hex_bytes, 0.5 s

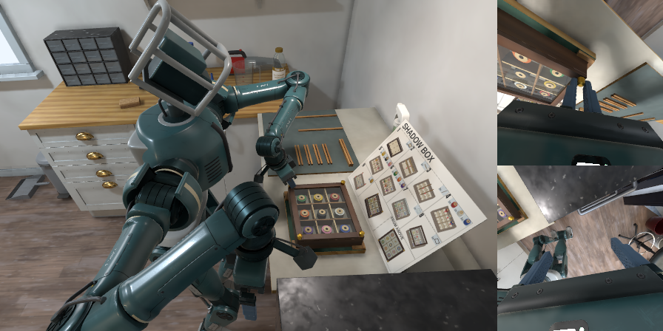R -13 525 263, 0 100 1, -17 1 -99, 110. L 112 741 729, 38 91 15, -36 0 93, 13. Base. Camera 834, -3 67 74, 100 5 0

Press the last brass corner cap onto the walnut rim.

8008008008008008000008387FD883800800800FFF800800800
